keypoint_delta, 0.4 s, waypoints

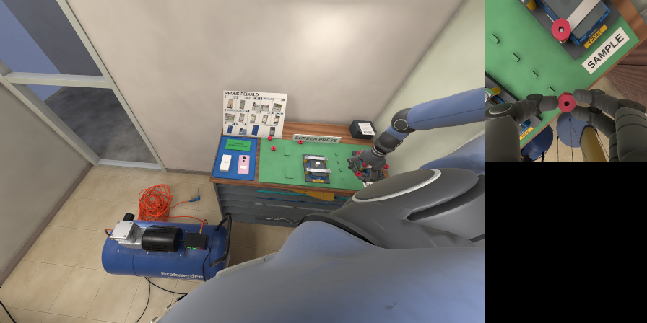R 598 786 521, 0 100 1, 58 1 -81, 20, tips 0 -23 158, 15 19 160, -15 19 160. Base. Head -28 52. Camera 880, 0 79 61, 100 1 0

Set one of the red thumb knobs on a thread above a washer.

R410497523506500484495500511t500504498i500496498m500495499 B500500500 E500500
